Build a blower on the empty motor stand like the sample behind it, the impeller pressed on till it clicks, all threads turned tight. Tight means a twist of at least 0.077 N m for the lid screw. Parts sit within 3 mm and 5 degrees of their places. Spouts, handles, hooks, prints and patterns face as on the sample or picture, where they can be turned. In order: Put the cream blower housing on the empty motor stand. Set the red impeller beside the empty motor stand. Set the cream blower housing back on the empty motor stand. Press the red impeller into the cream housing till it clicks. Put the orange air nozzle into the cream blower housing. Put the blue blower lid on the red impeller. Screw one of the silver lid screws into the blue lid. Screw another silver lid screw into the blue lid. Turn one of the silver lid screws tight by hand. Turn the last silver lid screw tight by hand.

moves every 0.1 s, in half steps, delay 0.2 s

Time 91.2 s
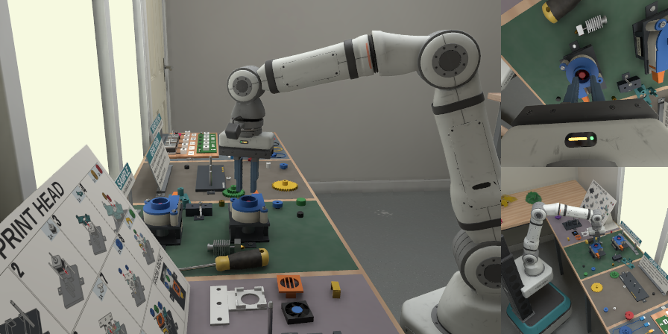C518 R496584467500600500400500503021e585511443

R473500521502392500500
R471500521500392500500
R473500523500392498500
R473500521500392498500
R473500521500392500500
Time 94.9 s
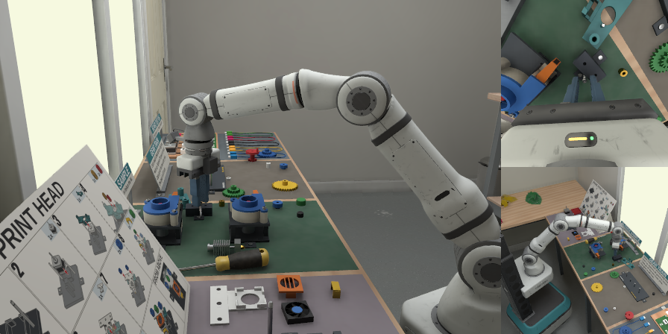C518 R469601488500600500553500585021e556530457

hold
hold
hold
hold
hold
hold
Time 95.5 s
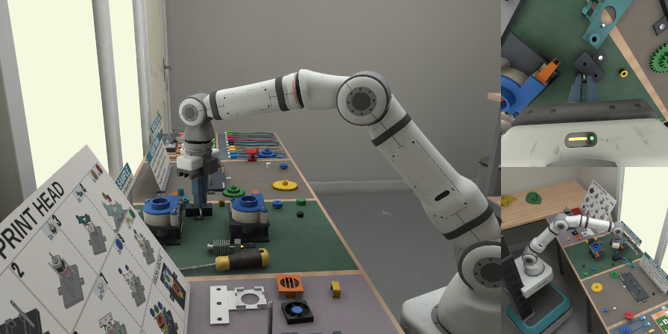C518 R469601488500600500553500585008e555530457

hold
R500492500
R502482500
R506458497
R514436489
R540426471500498500500
R565430453500496500500
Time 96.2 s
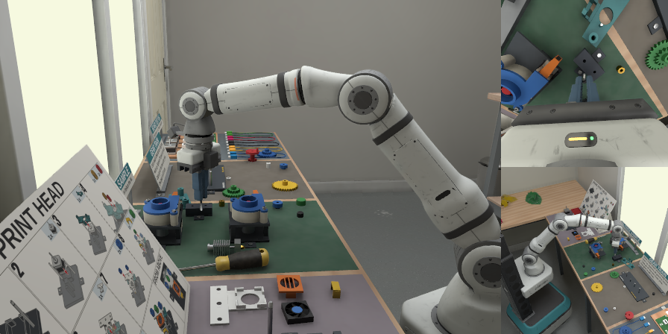C518 R470594488500600500553500585008e557528456

R581434442500494500500
R581442442500494500500
R563470455500494498500
R542498471
R518514487
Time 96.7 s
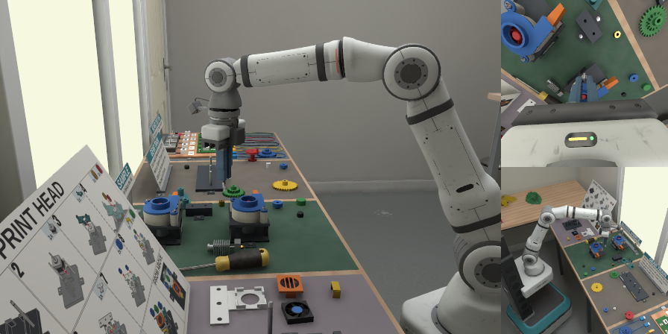C518 R488579475499600500549500587008e577515447

R505512495
hold
hold
hold
hold
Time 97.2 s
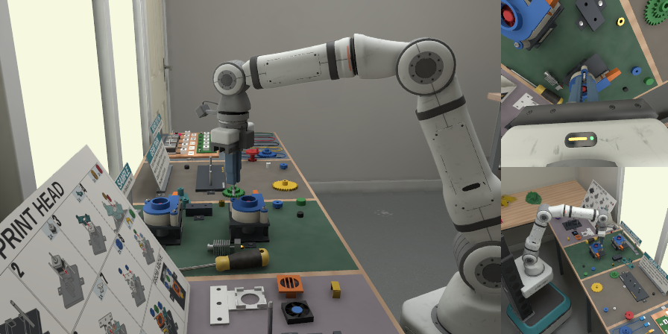C518 R490581473500600500549500587008e578514446

R500500500
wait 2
R500502500
R500504500
R500506500
R500506500
R500506500
R500506500
R500506500
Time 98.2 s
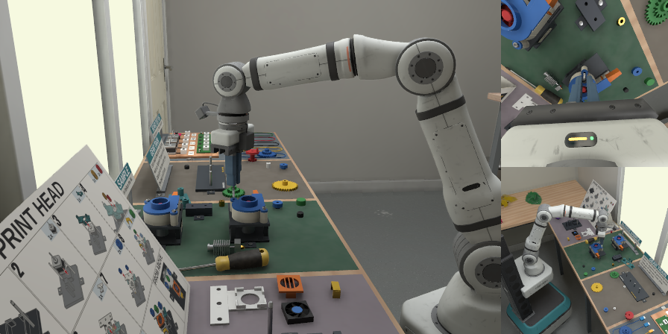C518 R490583473500600500549500587008e578514446

R500506500
R500506500
R500508500
R500508500
R500506500
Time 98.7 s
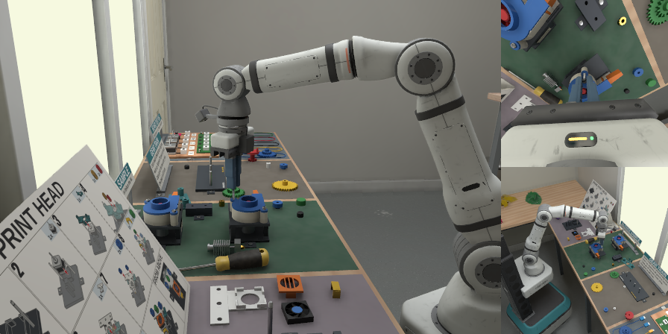C518 R490584473500600500549500587008e578514446

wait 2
R500500500
hold
R500502500
R500506500
R500510500
